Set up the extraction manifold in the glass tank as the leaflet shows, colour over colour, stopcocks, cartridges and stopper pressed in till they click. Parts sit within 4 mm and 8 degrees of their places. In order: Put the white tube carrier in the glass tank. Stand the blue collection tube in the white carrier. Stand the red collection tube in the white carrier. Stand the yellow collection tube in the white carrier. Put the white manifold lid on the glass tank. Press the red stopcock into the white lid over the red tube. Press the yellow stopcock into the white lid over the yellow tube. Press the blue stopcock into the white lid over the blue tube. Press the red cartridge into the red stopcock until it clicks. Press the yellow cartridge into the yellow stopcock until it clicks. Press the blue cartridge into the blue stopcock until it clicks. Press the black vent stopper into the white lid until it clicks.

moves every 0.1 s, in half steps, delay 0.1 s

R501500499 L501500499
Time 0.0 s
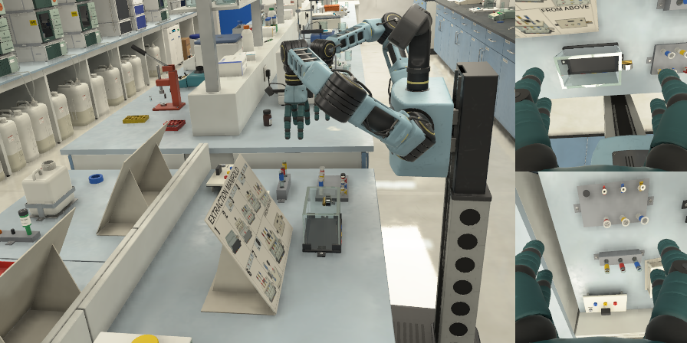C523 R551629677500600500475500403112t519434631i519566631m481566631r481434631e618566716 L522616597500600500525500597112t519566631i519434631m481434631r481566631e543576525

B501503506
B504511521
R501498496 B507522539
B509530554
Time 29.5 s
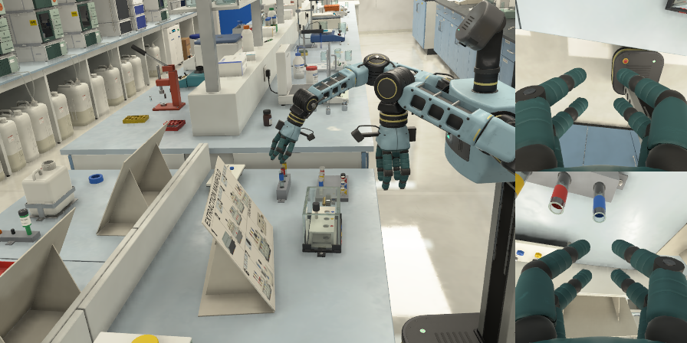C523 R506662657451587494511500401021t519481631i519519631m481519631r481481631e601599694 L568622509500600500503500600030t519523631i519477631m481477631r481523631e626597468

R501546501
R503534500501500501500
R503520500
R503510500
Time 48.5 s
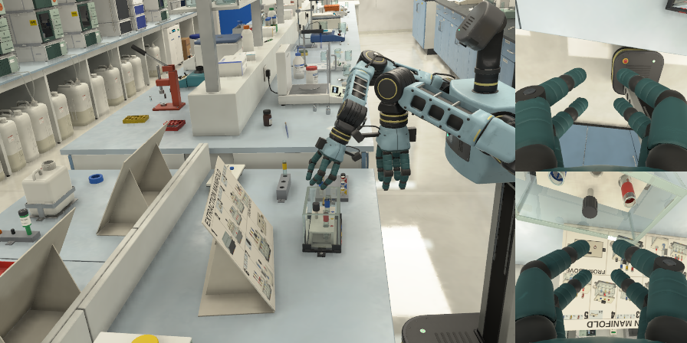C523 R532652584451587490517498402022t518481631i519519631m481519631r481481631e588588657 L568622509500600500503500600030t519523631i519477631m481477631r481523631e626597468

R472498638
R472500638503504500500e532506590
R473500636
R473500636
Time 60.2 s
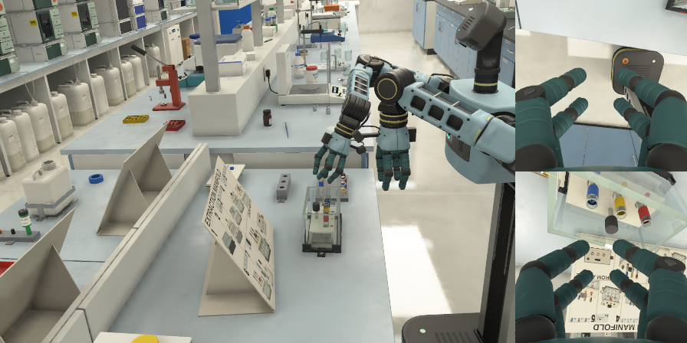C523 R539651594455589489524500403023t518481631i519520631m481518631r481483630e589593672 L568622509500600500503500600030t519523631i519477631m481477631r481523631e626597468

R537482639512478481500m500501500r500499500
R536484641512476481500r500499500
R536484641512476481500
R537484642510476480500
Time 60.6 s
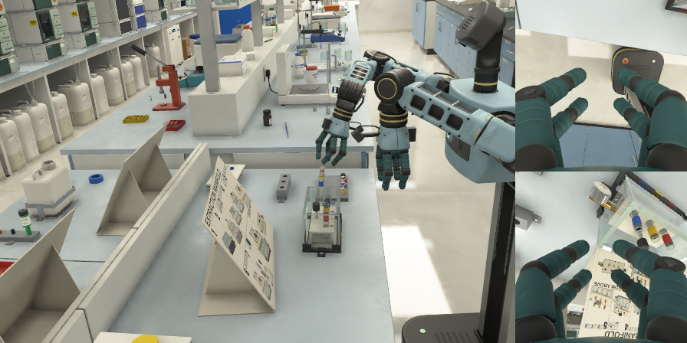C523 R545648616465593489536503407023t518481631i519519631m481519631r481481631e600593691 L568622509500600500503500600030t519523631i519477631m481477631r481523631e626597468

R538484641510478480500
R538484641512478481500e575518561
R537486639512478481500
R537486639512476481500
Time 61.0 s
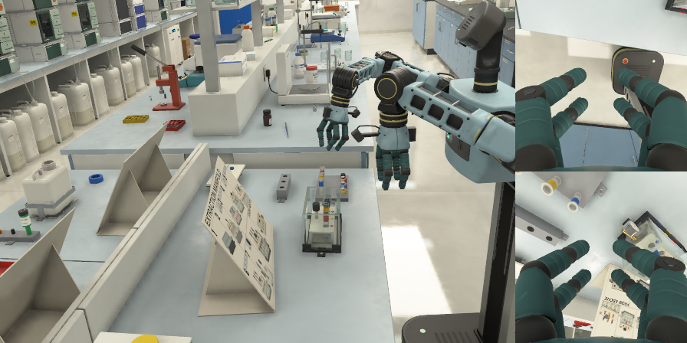C523 R551645640476597490549503413023t518481631i519519631m481519631r481481631e613597704 L568622510500600500503500600030t519523631i519477631m481477631r481523631e626597468

R537486639513476479500
R537484639513476479500
R535484638512476481500
R535484635512478481500
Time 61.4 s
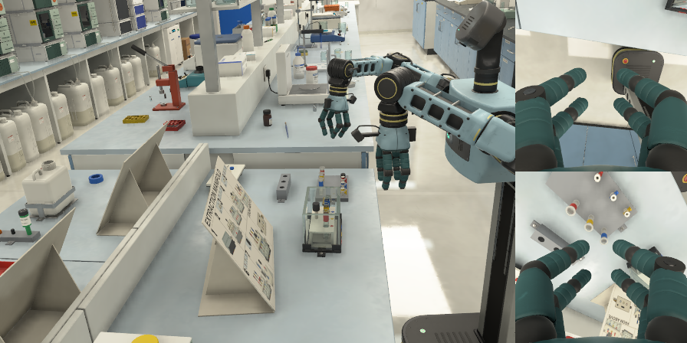C523 R557643663487599493561503421023t518481631i519519631m481519631r481481631e625601712 L568622510500600500503500600030t519523631i519477631m481477631r481523631e626597468

R535486627510480482500
R529490603510484485500
R522492575509488490500
R513496543507492493500
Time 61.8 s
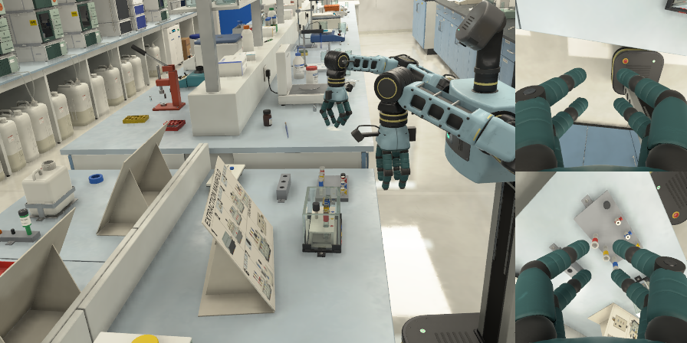C523 R562640684497600497570500429023t518481631i519519631m481519631r481481631e632605715 L568622510500600500503500600030t519523631i519477631m481477631r481523631e626597468

hold
R505498507
hold
hold
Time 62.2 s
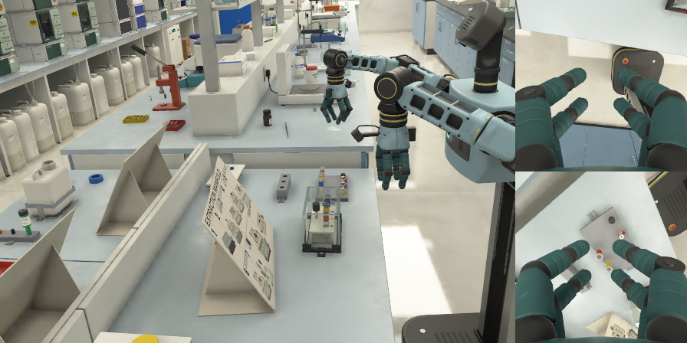C523 R564640689500600500572499431023t518481631i519519631m481519631r481481631e633605715 L568622510500600500503500600030t519523631i519477631m481477631r481523631e626597468

hold
hold
R500500500
R500500497
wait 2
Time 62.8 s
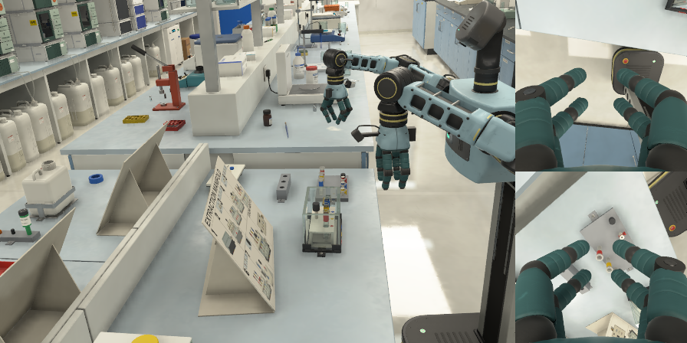C523 R564640689501600500572500431023t518481631i519519631m481519631r481481631e633605715 L568622510500600500503500600030t519523631i519477631m481477631r481523631e626597468

hold
hold
B502499503
B509496513
B518491527
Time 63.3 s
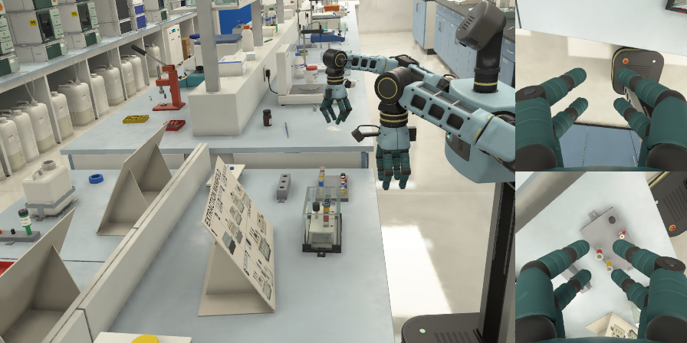C523 R563640689500600500573500431023t518481631i519519631m481519631r481481631e632605715 L569622509500600500502500600030t519523631i519477631m481477631r481523631e626597468

B528486542
B536482554
B544479564
B549477572
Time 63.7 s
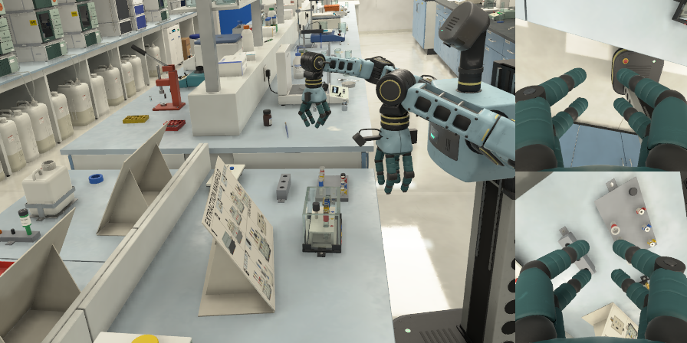C523 R539640681500600500581500441023t518481631i519519631m481519631r481481631e608605716 L567622504500600500490500599030t519523631i519477631m481477631r481523631e629596470

B552477576
B552477577
B551477575
B547478571
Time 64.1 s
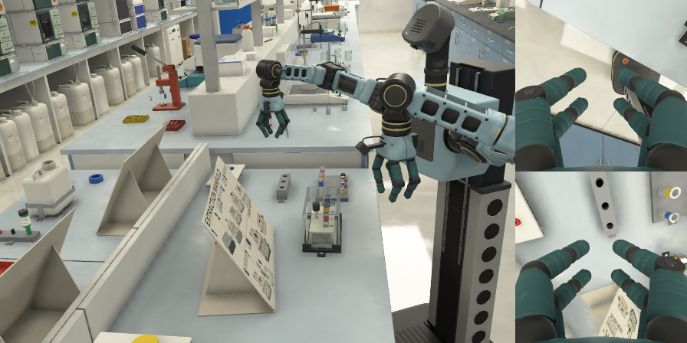C523 R500640661501600500592499460023t518481631i519519631m481519631r481481631e562605710 L566622494500600500468500595030t519523631i519477631m481477631r481523631e634596474

B542480563
B534484551
B526488538
B516492524
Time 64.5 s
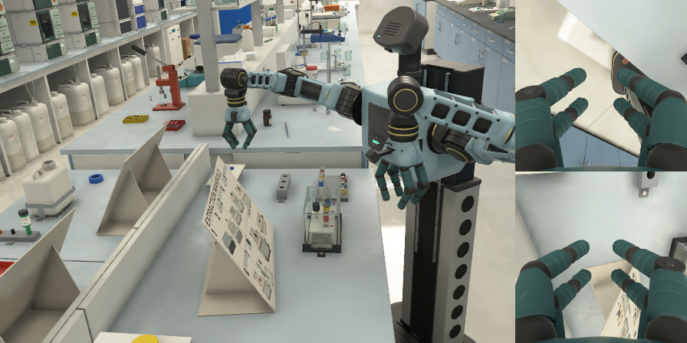C523 R474640639501600500597499476023t518481631i519519631m481519631r481481631e525605697 L567622486500600500453500588030t519523631i519477631m481477631r481523631e638597478

B507496511
hold
hold
hold
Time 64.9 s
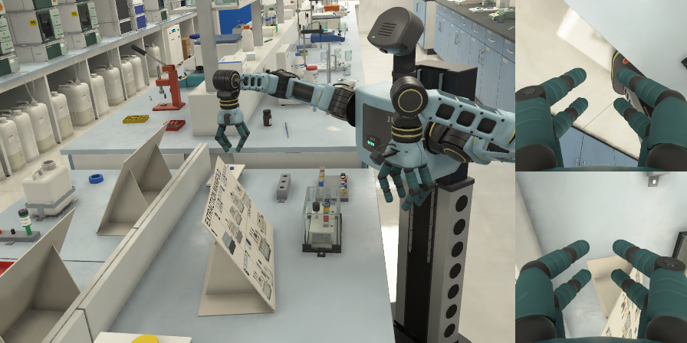C523 R471640635500600500598500479023t518481631i519519631m481519631r481481631e516605693 L569622485500600500450500587030t519523631i519477631m481477631r481523631e639597479

hold
hold
hold
hold
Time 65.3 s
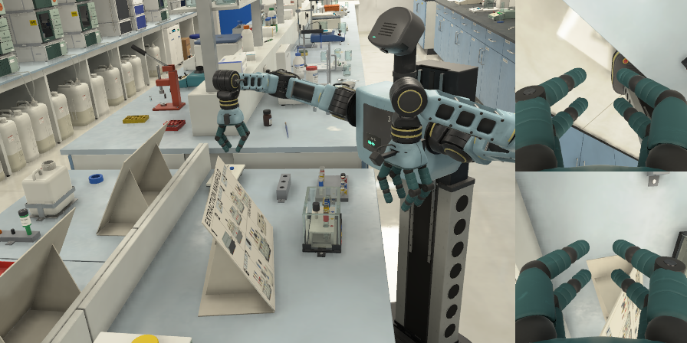C523 R470640635501600500598499479023t518481631i519519631m481519631r481481631e516605693 L568622484500600500450500587030t519523631i519477631m481477631r481523631e639596479

hold
hold
hold
R495506517
R489514536
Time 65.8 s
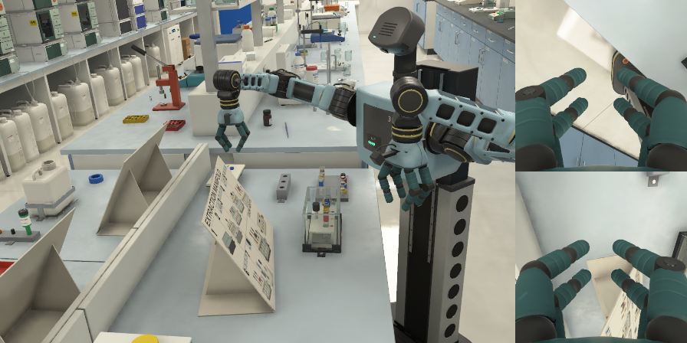C523 R471640635500600500598500479023t518481631i519519631m481519631r481481631e516605693 L568622485500600500450500587030t519523631i519477631m481477631r481523631e639597479

R480524562
R471534584
R465542600
R461544607
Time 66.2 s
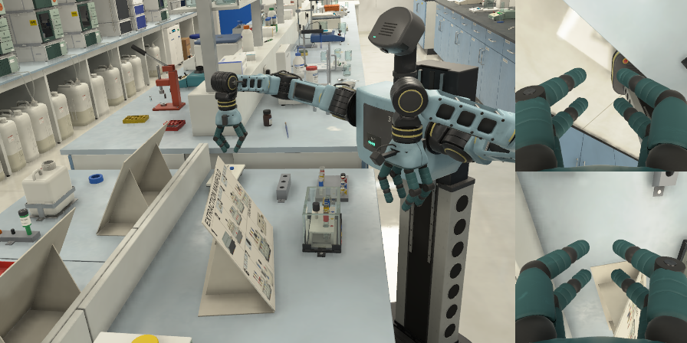C523 R467643643501600500598499479023t518481631i519519631m481519631r481481631e519608696 L569622485500600500450500587030t519523631i519477631m481477631r481523631e639597479

R461546610
R460546612
R462546613
R462546613
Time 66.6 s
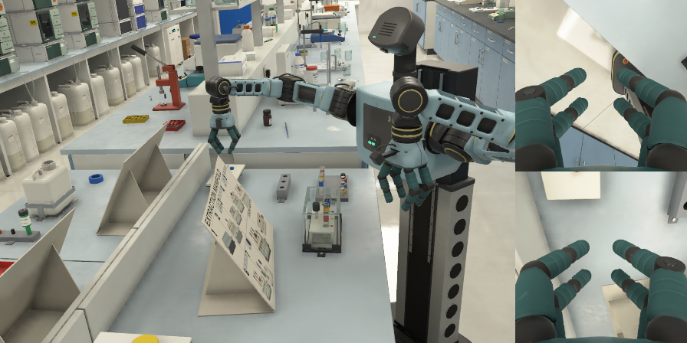C523 R461651661501600499598499479023t518481631i519519631m481519631r481481631e524612701 L568622485500600500450500587030t519523631i519477631m481477631r481523631e639597479

R462546613
R460546612
R463544606502498504500
R465540597
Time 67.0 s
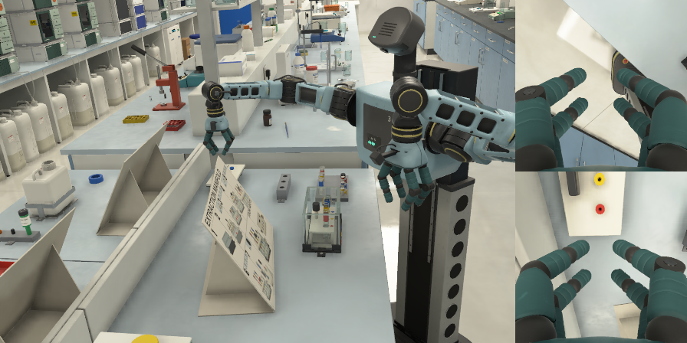C523 R454659680501600499598499479023t518481631i519519631m481519631r481481631e526613703 L568622485500600500450500587030t519523631i519477631m481477631r481523631e639597479

R474532578
R482522556
R491512532501500501500
hold
